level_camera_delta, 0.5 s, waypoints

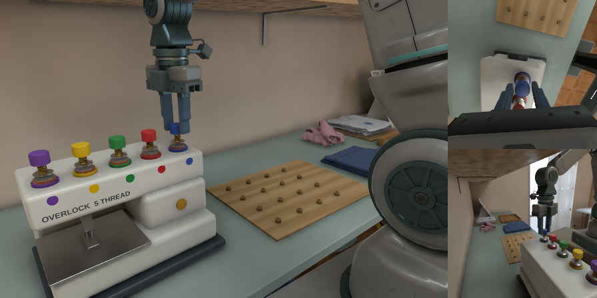R -100 162 599, 0 100 0, 79 0 -61, 36. Base. Camera 418, -1 34 94, 100 2 0

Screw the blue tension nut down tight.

R500499500500487500482
